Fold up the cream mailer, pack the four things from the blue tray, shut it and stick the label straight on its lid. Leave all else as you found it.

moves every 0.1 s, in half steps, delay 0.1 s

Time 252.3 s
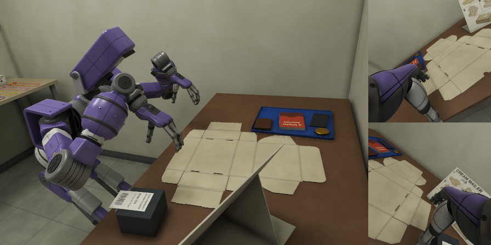C525 R473604438500600500592500461096t515488623i521606624m504606625r487607622e409598401 L489611543500600500408500538096t515512623i521394624m504394625r487393622e464614607

hold
R500496500 L500496500
R499484501e493478498 L500486500e494478508
R499470501e487458498 L499472501e488460514
R497458500e486446500 L499458501e487448512
R499450499e487444501 L499450499e493444507
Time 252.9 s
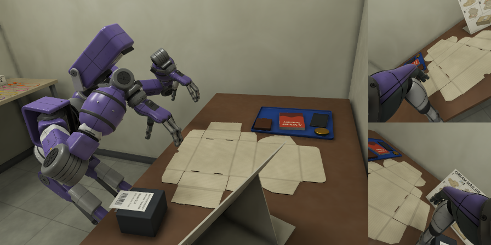C525 R472599438500600500592500461096t515488623i521606624m504606625r487607622e408593401 L489607544500600500407500538096t515512623i521394624m504394625r487393622e464610608

R501440499499500499500e491438503 L500440500499500499500e497440503
R500450500e491448503 L500450500e497450503
R499460501e494456503 L500460500e497458500
R500466500e494462503 L500464500e497462500
R501464499e494462503 L500464500e497464500
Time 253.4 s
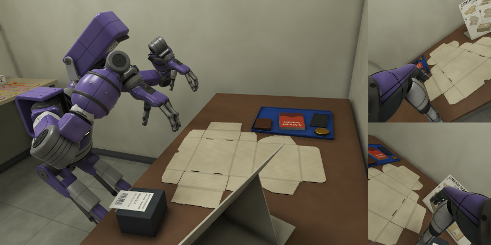C525 R472586438501600500592499461096t515488623i521606624m504606625r487607622e405579401 L489594544500600500407501538096t515512623i521394624m504394625r487393622e462596609

R500464500e494462503 L500464500e497462500
R500466500e494462503 L500466500e497464500
R500466500e494464503 L500466500e497464500
R500468500e494464503 L501468499e496466501
R501464501e494460503 L501464499e496462501
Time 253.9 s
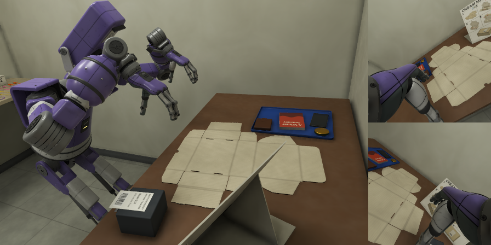C525 R472576438501600500592499461096t515488623i521606624m504606625r487607622e404569402 L489584543501600499407501538096t515512623i521394624m504394625r487393622e462586609

R501460499e494456503 L500460500e497458500
R500464500e494460503 L500464500e497462500
R500466500e493462501 L500466500e496464501
R500476500501500501500e493466501 L500474500e491468503
R501488499e492476500 L500488500501500501500e490474507
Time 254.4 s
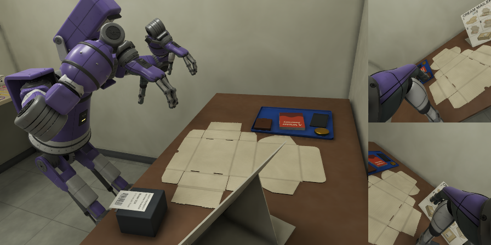C525 R472567438501600500592499461096t515488623i521606624m504606625r487607622e403558402 L489575543501600499408501538096t515512623i521394624m504394625r487393622e461576610

R501498499
hold
hold
hold
hold
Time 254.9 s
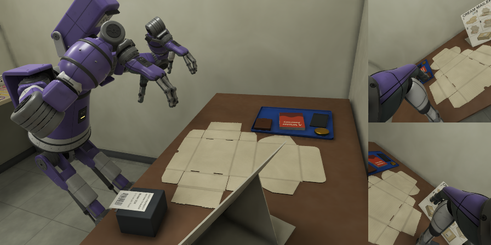C525 R473567438500600500592500461096t515488623i521606624m504606625r487607622e402555402 L489574543500600500408500538096t515512623i521394624m504394625r487393622e460573611

B504501502
B515505506
B530511512
L511504500 B543516517
B548517519
B545516518
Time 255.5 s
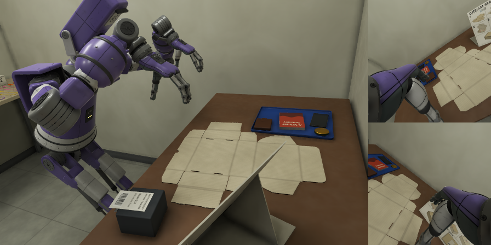C525 R486566441500600500593500464096t515488623i521606624m504606625r487607622e417555403 L500574547500600500406500535096t515512623i521394624m504394625r487393622e468573613

B533512514
B517506508
hold
hold
hold
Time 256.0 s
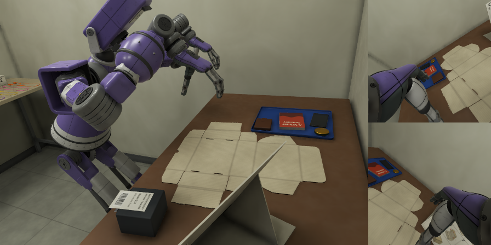C525 R507567446500600500595500468096t515488623i521606624m504606625r487607622e438555405 L516574552500600500405500531096t515512623i521394624m504394625r487393622e480573616

hold
hold
hold
hold
hold
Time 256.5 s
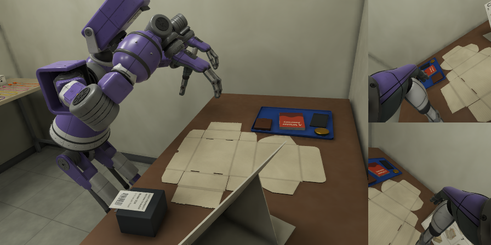C525 R506567445500600500595500468096t515488623i521606624m504606625r487607622e437555404 L515574552500600500405500531096t515512623i521394624m504394625r487393622e480573616

R501502504503500500500
R503508511507498502500
R501516521516494502500
R499524534524494502500e492514494
R498530544532492505500e493518496
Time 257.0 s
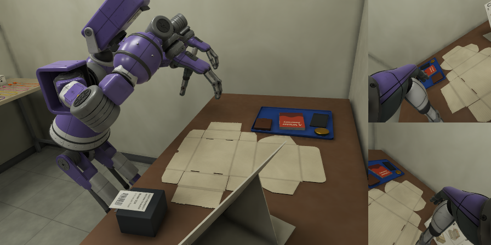C525 R506568448499600506595503470096t515488623i521606624m504606625r487607622e438557404 L515574552500600500405500531096t515512623i521394624m504394625r487393622e480573616

R496532557541492508500e493526496
R493532568552494511500e493534496
R487524579562496512500e490536496
R481516587572498517500e486540494
R476500593583504523500e480542494
